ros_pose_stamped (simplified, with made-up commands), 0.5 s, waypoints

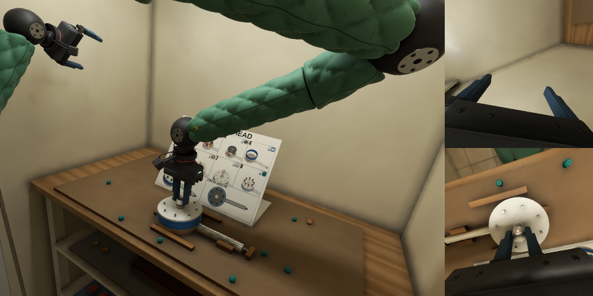R 405 -426 94, 0 0 -100, 54 84 0, 26. L 665 -44 473, 93 -31 -22, 0 58 -82, 110. Base. Camera -244 -488 486, 95 -6 -32, -2 -99 12
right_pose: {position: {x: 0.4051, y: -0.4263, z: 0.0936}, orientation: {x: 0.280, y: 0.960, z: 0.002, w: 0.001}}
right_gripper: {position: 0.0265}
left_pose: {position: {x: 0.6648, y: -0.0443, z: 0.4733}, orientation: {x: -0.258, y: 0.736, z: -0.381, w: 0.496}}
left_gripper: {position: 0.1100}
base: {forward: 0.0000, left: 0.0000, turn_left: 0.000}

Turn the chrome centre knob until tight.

right_pose: {position: {x: 0.4049, y: -0.4259, z: 0.0931}, orientation: {x: 0.749, y: 0.663, z: -0.002, w: -0.001}}
right_gripper: {position: 0.0166}
left_pose: {position: {x: 0.6648, y: -0.0443, z: 0.4732}, orientation: {x: -0.258, y: 0.737, z: -0.381, w: 0.495}}
base: {forward: 0.0000, left: 0.0000, turn_left: -0.001}
